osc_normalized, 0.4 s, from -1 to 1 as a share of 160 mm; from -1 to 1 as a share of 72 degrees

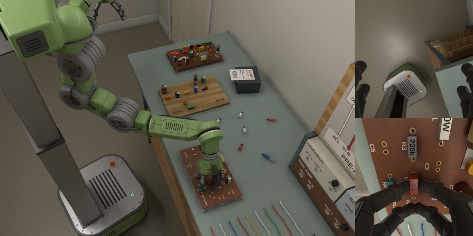R 311 -577 50, -8 -24 -97, 96 -27 -2, 6, tips 19 -10 146, 18 12 146, -18 7 146, -18 -4 146. L 441 447 191, 0 0 -100, 80 -60 0, 126, tips 18 74 147, 18 -74 147, -18 -74 147, -18 74 147. Base. Camera -102 -962 1124, 36 52 -77, 82 -58 -1

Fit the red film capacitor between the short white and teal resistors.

[-0.001, 0.001, -0.005, 0.000, 0.000, 0.000, 1.00, 0.000, -0.006, 0.004, 0.000, 0.008, 0.004, 0.000, 0.008, 0.004, 0.000, -0.008, 0.006, 0.000, 0.000, 0.000, 0.000, 0.000, 0.000, -1.00, 0.000, 0.000, 0.000, 0.000, 0.000, 0.000, 0.000, 0.000, 0.000, 0.000, 0.000, 0.000, 0.000, 0.000, 0.000]
